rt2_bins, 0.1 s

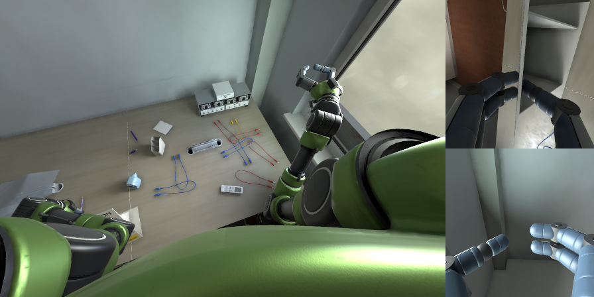R 539 -433 1476, 99 9 13, -8 99 -11, 25, tips 0 -21 130, 12 20 130, -12 20 130. L 253 658 997, -49 -9 -87, 86 16 -49, 0, tips 0 8 145, 12 -8 146, -12 -8 145. Base. Head -12 62. Camera 96 -12 1818, 46 -10 -88, -21 -98 0

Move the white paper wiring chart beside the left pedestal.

0 128 128 128 128 128 128 205 128 128 128 128 128 128 128 128 128 128 128 128 128 128 128 243 128 130 128 128 127 128 128 127 128 128 128 128 128 128
